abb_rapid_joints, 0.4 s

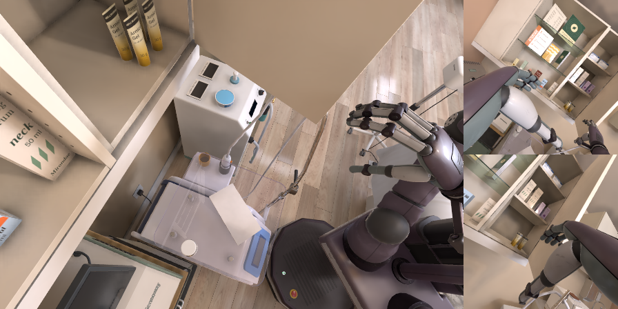R joints -21 -41 14 114 80 -83 -115, 312 -406 1416, 45 -70 -55, 30 -46 84, 114, tips 15 -24 137, 21 109 141, 4 110 140, -12 110 136, -28 107 120. L joints -54 -35 -9 106 12 33 46, 337 77 1516, -2 -99 -11, -96 5 -26, 114, tips 15 24 137, 21 -109 141, 4 -109 141, -13 -110 136, -28 -111 118. Torso joints 495. Camera 629 -352 1745, -27 -34 -90, -91 41 11
T_ROB_R: MoveAbsJ [-20.6,-40.5,13.6,114.2,79.9,-83.1,-115.2], vmax, fine, tool0;
T_ROB_R: g_MoveTo 114.2;
T_ROB_R: Set_thumb [15.3,-24.4,137.4];
T_ROB_R: Set_index [20.7,109.3,140.9];
T_ROB_R: Set_middle [4.3,109.5,140.4];
T_ROB_R: Set_ring [-12.4,110.5,136.1];
T_ROB_R: Set_little [-27.6,107.1,120.1];
T_ROB_L: MoveAbsJ [-54.1,-35.0,-8.7,105.8,12.4,32.8,45.5], vmax, fine, tool0;
T_ROB_L: g_MoveTo 114.2;
T_ROB_L: Set_thumb [15.0,24.4,137.4];
T_ROB_L: Set_index [21.1,-109.3,140.6];
T_ROB_L: Set_middle [4.0,-109.3,140.5];
T_ROB_L: Set_ring [-12.6,-110.0,135.9];
T_ROB_L: Set_little [-28.0,-111.1,118.1];
Set_torso [494.7];

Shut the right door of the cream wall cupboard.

T_ROB_R: MoveAbsJ [-29.9,-57.7,9.0,108.7,87.0,-74.6,-140.1], vmax, fine, tool0;
T_ROB_R: Set_thumb [15.5,-24.5,137.4];
T_ROB_R: Set_index [20.7,109.4,140.8];
T_ROB_R: Set_middle [4.4,109.3,140.2];
T_ROB_R: Set_ring [-12.4,110.6,136.1];
T_ROB_R: Set_little [-28.0,111.3,117.6];
T_ROB_L: MoveAbsJ [-54.0,-35.1,-8.7,105.9,12.4,32.7,45.5], vmax, fine, tool0;
